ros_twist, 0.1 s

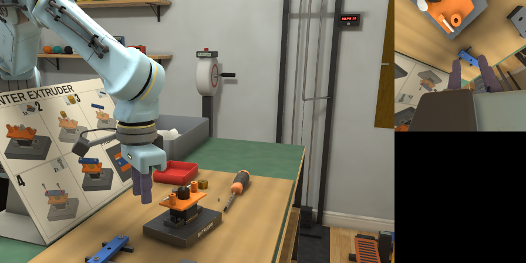R 608 -300 112, 0 0 -100, 75 -66 0, 30. Base. Camera 907 -843 361, -32 92 -23, 94 33 0

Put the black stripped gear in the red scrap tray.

twist: {linear: {x: 0.101, y: 0.157, z: 0.060}, angular: {x: -0.01, y: -0.01, z: -1.82}}
gripper: {position: 0.030}
cmd_vel: {linear: {x: 0.000, y: 0.000}, angular: {z: 0.00}}
